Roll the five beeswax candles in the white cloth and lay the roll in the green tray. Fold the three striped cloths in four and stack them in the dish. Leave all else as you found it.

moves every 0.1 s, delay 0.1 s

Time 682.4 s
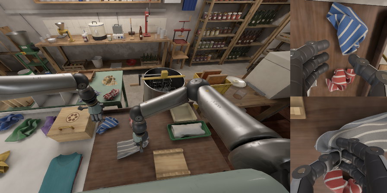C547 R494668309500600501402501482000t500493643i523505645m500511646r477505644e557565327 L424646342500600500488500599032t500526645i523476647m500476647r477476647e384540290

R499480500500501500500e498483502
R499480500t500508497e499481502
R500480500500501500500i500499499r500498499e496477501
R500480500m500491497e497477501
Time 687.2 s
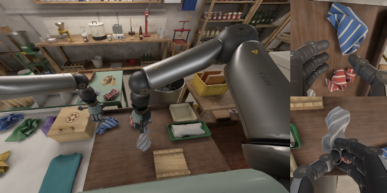C547 R497624314501600500401501488000t500494643i523503644m500512647r477503644e563524324 L424646342500600500488500599032t500526645i523476647m500476647r477476647e384540290

R501496499500496501500 L502498494501500496500t500504500i500496500m500496500r500496500
R501494498500494500500 L503497492501500494500
R501493498500491500500 L504497490501500491500
R500491499500489500500 L504497487501500489500
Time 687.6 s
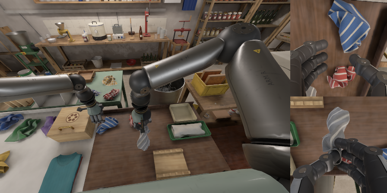C547 R497622314500600500402500480000t500494643i523503644m500512647r477503644e564522323 L425645340508600501488500599038t500529645i523473647m500473647r477473647e378541285

R500490499500488500500 L505496486502500488500
R500490499500487500500 L505496486502500487500
R500490499500487500500 L505497486501500487500
R501490499500488500500 L505497486501500487500
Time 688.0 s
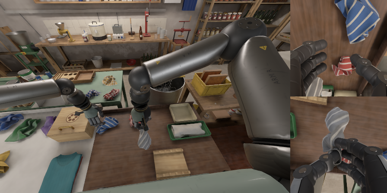C547 R496618314500600501407500462000t500494643i523503644m500512647r477503644e565519322 L427644334526597503488500599040t500529645i523472647m500472647r477472647e370544274

R501491499499488500500 L506496486501500488500
R500491499500487501500 L506497486501500488500
R500491499500487501500e500491496 L506498486502500487500
R501491499500488500500 L506498487502500487500
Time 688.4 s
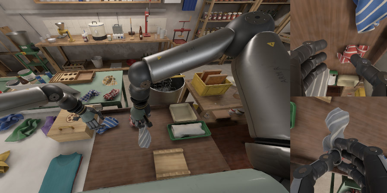C547 R496614314499600500416500445000t500494643i523503644m500512647r477503644e566516320 L429643329544590505488500599040t500529645i523472647m500472647r477472647e364548263

R500492499500488500500t500508496 L506498486501501488500
R500492499500487500500 L507498487501500489500
R501492500500487500500i500499500r500499500 L507498488501500489500
R501493499500487500500 L507498488501500489500
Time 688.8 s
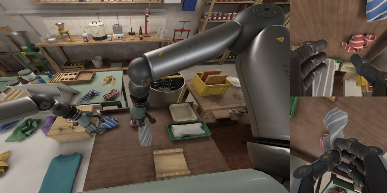C547 R496611315500600500429500430000t500494643i523503644m500512647r477503644e566513319 L432643323559580507488500599040t500529645i523472647m500472647r477472647e361552254

R501493499500488500500 L507499487501500489500
R500493499500487500500 L507500487502500489500
R500494499500487500500m500490496 L508500487502500489500
R500494499500488500500 L508500487501500489500
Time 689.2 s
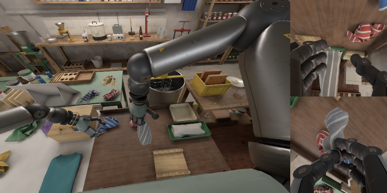C547 R495608315500600500444500417000t500494643i523502644m500512647r477502644e566511318 L435642318572569509488500599040t500529645i523472647m500472647r477472647e359555248

R501494499500488500500t500508496 L508499488501500489500
R501495499500488500500 L508500489501500490500
R501495499500487501500 L508500488501500490500
R501494499500487501500e500493496 L508500488501500489500
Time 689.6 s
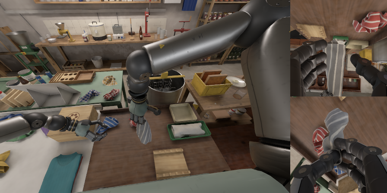C547 R495606315500600500461500408000t500494643i523502644m500512647r477502644e566509317 L439643314582557509489500599040t500529645i523472647m500472647r477472647e358558244

R501494499500487500500 L508500488501500489500
R500494499500487500500 L508500487501499489500
R500495498500488500500 L508500488501499490500
R501495499500489500500 L508500489501500491500
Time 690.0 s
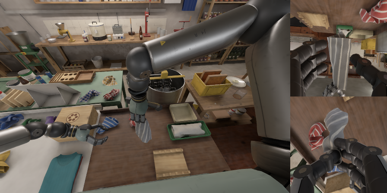C547 R495604315499600500480499402000t500494643i523502644m500512647r477502644e566507316 L442643308590542511488500599040t500529645i523472647m500472647r477472647e358560241

R501495499500490500500 L507500491501500492500
R501496499500493500500 L505500492501500494500
R501497499500495500500 L504499494501500496500
L502499497
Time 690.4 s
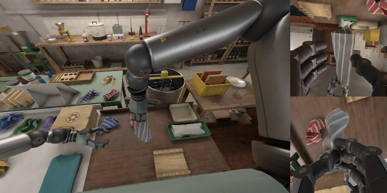C547 R495602315500600499493499400000t500494643i523502644m500512647r477502644e566505315 L444643305594533511488500599040t500529645i523472647m500472647r477472647e358562241

L501499499500500499500
hold
hold
hold
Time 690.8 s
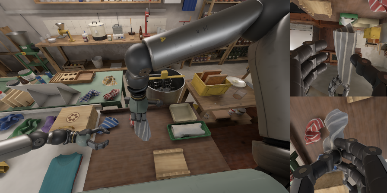C547 R495602315500600499494499400000t500494643i523502644m500512647r477502644e566505315 L444643305594531511488500599040t500529645i523472647m500472647r477472647e358562241

hold
hold
hold
hold
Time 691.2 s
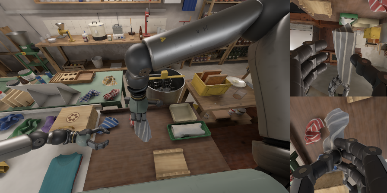C547 R495602315500600499494499400000t500494643i523502644m500512647r477502644e566505315 L444643305594531511488500599040t500529645i523472647m500472647r477472647e358562241

hold
hold
R502500499 L502499499
hold
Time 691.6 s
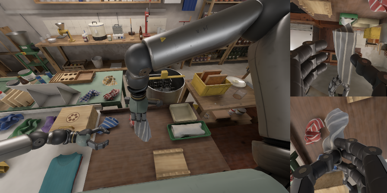C547 R495602315500600499494499400000t500494643i523502644m500512647r477502644e566505315 L444643305594531511488500599040t500529645i523472647m500472647r477472647e358562241

hold
hold
hold
hold
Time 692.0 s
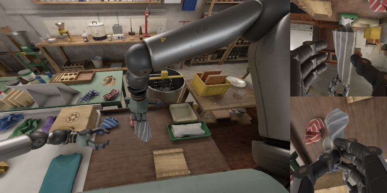C547 R495602315500600499494499400000t500494643i523502644m500512647r477502644e566505315 L445643305594531511488500599040t500529645i523472647m500472647r477472647e358562241

hold
hold
hold
hold
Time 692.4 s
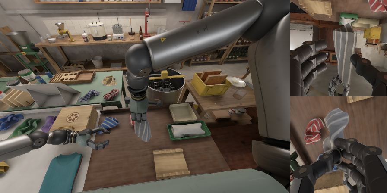C547 R495602315500600499494499400000t500494643i523502644m500512647r477502644e566505315 L445643305594531511488500599040t500529645i523472647m500472647r477472647e358562241

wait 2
R502499499501498500500
R502499499501495500500
R501499498500493500500
R501499498500491500500
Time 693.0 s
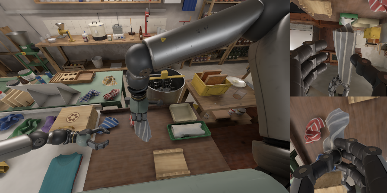C547 R495602315500600500500500400000t500494643i523502644m500512647r477502644e566505315 L445643305594531511488500599040t500529645i523472647m500472647r477472647e358562241

R501499499500489500500
R501499499500487500500
R501499499500487501500
R501500499500487501500
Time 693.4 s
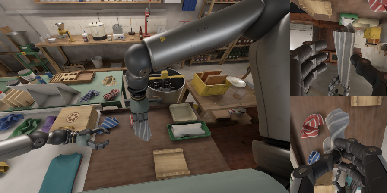C547 R495602315500600500519500402000t500494643i523502644m500512647r477502644e566504315 L445643305594531511488500599040t500529645i523472647m500472647r477472647e358562241

R502500499500487500500
R502499499500487500500e497495496
R501499499500487500500
R501499499501487500500
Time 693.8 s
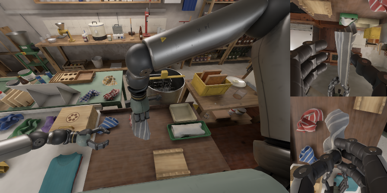C547 R495602315500600500538500408000t500494643i523502644m500512647r477502644e565503313 L445642305594531511488500599040t500529645i523472647m500472647r477472647e358562241

R501499499501487500500
R501499499500487500500
R502499499500487500500
R502499499500487500500
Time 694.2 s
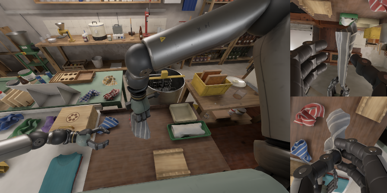C547 R495602315500600500556500417000t500494643i523502644m500512647r477502644e565502313 L445642305594531511488500599040t500529645i523472647m500472647r477472647e358562241

R501499499500487500500
R501499498500486500500
R501499498500487500500
R501499499500487500500
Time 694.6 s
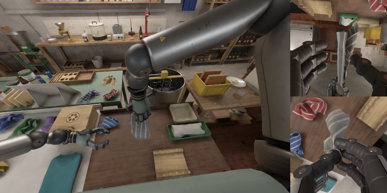C547 R495602314500600500572500430000t500494643i523502644m500512647r477502644e565501312 L445642305594531511488500599040t500529645i523472647m500472647r477472647e358562241

R501499499500487500500
R501499499500487500500
R501499499500488500500
R502499499500490501500
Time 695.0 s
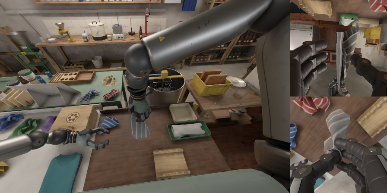C547 R495602315500600500584500446000t500494643i523502644m500512647r477502644e564500312 L445642305594531511488500599040t500529645i523472647m500472647r477472647e358562241

R502500498500493501500
R502500498501495500500
R501499499
R501499499500499500500
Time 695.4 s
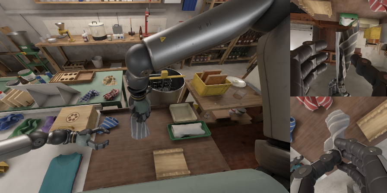C547 R495602315500600501588500453000t500494643i523502644m500512647r477502644e564500311 L445642305594531511488500599040t500529645i523472647m500472647r477472647e358562241

hold
hold
hold
hold
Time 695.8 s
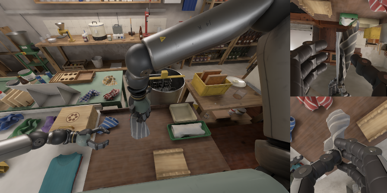C547 R495602315500600500588500453000t500494643i523502644m500512647r477502644e565500312 L445642305594531511488500599040t500529645i523472647m500472647r477472647e358562241

hold
hold
hold
hold
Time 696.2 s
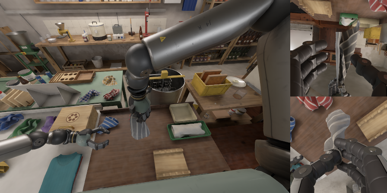C547 R495602314500600500588500453000t500494643i523502644m500512647r477502644e565500312 L445642305594531511488500599040t500529645i523472647m500472647r477472647e358562241

hold
hold
hold
hold
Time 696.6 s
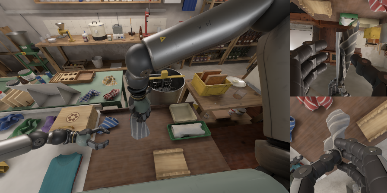C547 R495602314500600500588500453000t500494643i523502644m500512647r477502644e565500312 L445642305594531511488500599040t500529645i523472647m500472647r477472647e358562241

hold
L504500501500501500500t500496500i500504500m500504500r500504500
L507500502500502499500t500495500i500505500m500506500r500506500e502499512
L511501503500504499500t500495500i500505500
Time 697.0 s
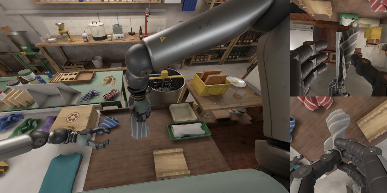C547 R495602315500600500588500453000t500494643i523502644m500512647r477502644e565500312 L446643305595530510490500599035t500527645i523475647m500475647r477475647e359562244

L513501504500505499500t500499500i500501500m500501500r500501500
L516501505500506498500t500495499i500503499m500502499r500502499
L518501505500507497500t500498500i500502500m500502500r500502500
L519502506500507498500i500501500
